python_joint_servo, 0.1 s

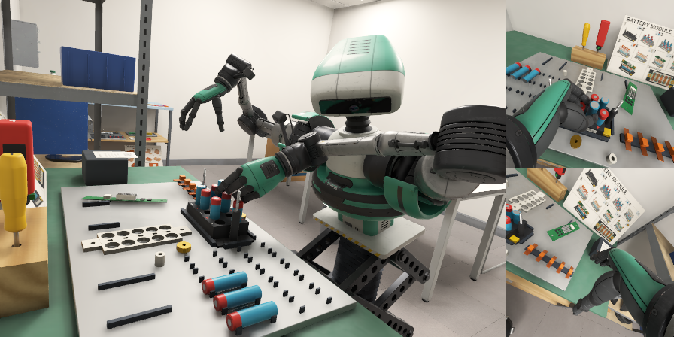R joints 130 89 -69 129 -86 95 -140, 421 -308 185, 0 0 -100, 100 0 0, 96, tips 15 -12 123, 21 106 124, 4 106 125, -13 107 122, -28 104 102. L joints 134 38 -106 139 43 -75 160, 487 -24 88, 40 -65 -65, -86 -50 -3, 7, tips 15 -32 124, 15 -64 126, 7 -45 63, -10 -42 56, -22 -41 51. Torso joints 121. Base. Camera 821 587 313, -54 -81 -24, -84 52 13
right.servo_j([2.264, 1.547, -1.203, 2.249, -1.499, 1.663, -2.435])
right.gripper.move(0.096)
right.move_thumb(0.015, -0.012, 0.123)
right.move_index(0.021, 0.106, 0.124)
right.move_middle(0.004, 0.106, 0.125)
right.move_ring(-0.013, 0.107, 0.122)
right.move_little(-0.028, 0.104, 0.102)
left.servo_j([2.347, 0.664, -1.851, 2.425, 0.753, -1.317, 2.794])
left.gripper.move(0.007)
left.move_thumb(0.015, -0.032, 0.124)
left.move_index(0.015, -0.064, 0.126)
left.move_middle(0.007, -0.045, 0.063)
left.move_ring(-0.010, -0.042, 0.056)
left.move_little(-0.022, -0.041, 0.051)
torso.move(0.121)
base.move(0.000, 0.000, 0.000)

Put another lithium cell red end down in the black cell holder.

right.servo_j([2.265, 1.547, -1.202, 2.249, -1.498, 1.664, -2.435])
left.servo_j([2.314, 0.666, -1.839, 2.426, 0.731, -1.330, 2.789])
left.gripper.move(0.000)
left.move_thumb(0.017, -0.041, 0.122)
left.move_index(0.016, -0.054, 0.122)
left.move_middle(0.006, -0.044, 0.063)
left.move_ring(-0.011, -0.043, 0.056)
left.move_little(-0.021, -0.041, 0.051)
